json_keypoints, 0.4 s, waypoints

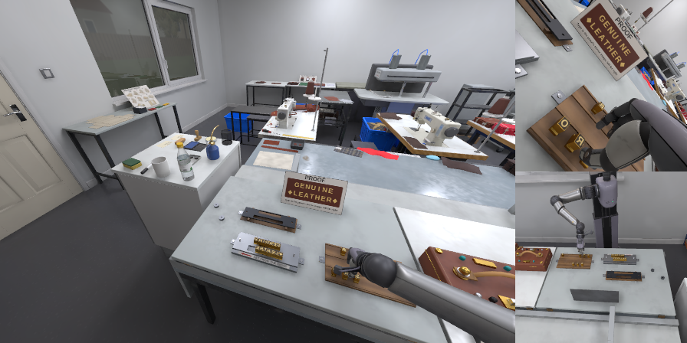R 453 -308 66, 0 0 -100, 95 -30 0, 20, tips 13 17 104, 13 62 105, 5 37 62, -8 34 55. Base. Camera 138 -3 672, 83 0 -56, 0 -100 0
{"arm": {"points": [453.0, -308.6, 186.2, 434.1, -302.3, 66.2, 472.2, -314.4, 66.2], "thumb": [12.6, 16.8, 104.3], "index": [12.6, 62.2, 105.2], "middle": [5.1, 36.7, 62.0], "ring": [-8.1, 33.6, 55.1]}, "base": [0.0, 0.0, 0.000]}

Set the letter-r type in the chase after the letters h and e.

{"arm": {"points": [452.2, -312.2, 181.4, 433.0, -306.1, 61.4, 471.1, -318.3, 61.3], "thumb": [13.1, 16.2, 103.9], "index": [12.0, 62.1, 105.2], "middle": [5.1, 37.1, 61.3], "ring": [-8.1, 33.8, 55.0]}, "base": [0.1, 0.0, 0.000]}
